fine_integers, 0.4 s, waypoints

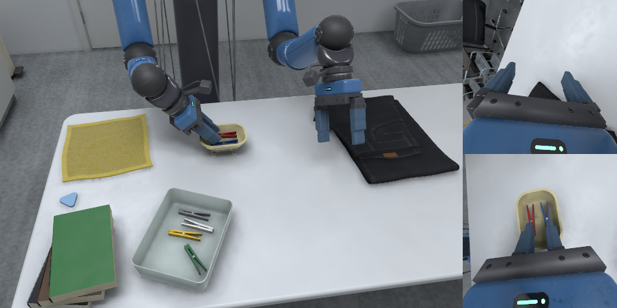R 551 -4 53, 0 62 -78, 100 0 1, 25. L 698 262 139, 60 1 -80, -74 -37 -56, 94. Camera 1281 -63 692, -71 10 -70, 14 99 0
55072,-439,5338,-18275,-18397,-6454,2548,69802,26163,13947,-22199,14948,-7369,9400

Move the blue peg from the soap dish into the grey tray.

54962,-468,4849,-18312,-18396,-6361,1513,69924,26162,13876,-22209,14952,-7359,9400
